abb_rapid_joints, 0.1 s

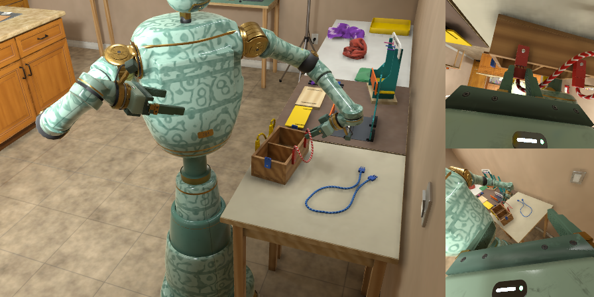R joints 63 54 -31 99 -78 100 -77, 412 -195 568, -7 93 -37, 100 8 0, 110. L joints -22 62 -1 83 143 -139 -99, 111 474 133, -63 -47 -62, 60 -80 1, 24. Torso joints 528. Base. Camera 1411 -478 1068, -78 33 -53, 41 91 -3
T_ROB_R: MoveAbsJ [63.0,54.1,-30.8,98.7,-78.2,100.2,-77.0], vmax, fine, tool0;
T_ROB_R: g_MoveTo 110.0;
T_ROB_L: MoveAbsJ [-22.5,62.4,-0.7,83.1,143.2,-139.0,-98.9], vmax, fine, tool0;
T_ROB_L: g_MoveTo 23.6;
Set_torso [528.2];
Set_base [0.0,0.0,0.0];

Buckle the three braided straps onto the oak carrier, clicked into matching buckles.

T_ROB_R: MoveAbsJ [63.1,53.9,-30.8,98.7,-78.3,100.1,-76.8], vmax, fine, tool0;
T_ROB_L: MoveAbsJ [-21.6,61.0,-1.0,82.0,141.4,-139.0,-99.6], vmax, fine, tool0;
T_ROB_L: g_MoveTo 0.0;
Set_base [0.1,0.0,0.0];
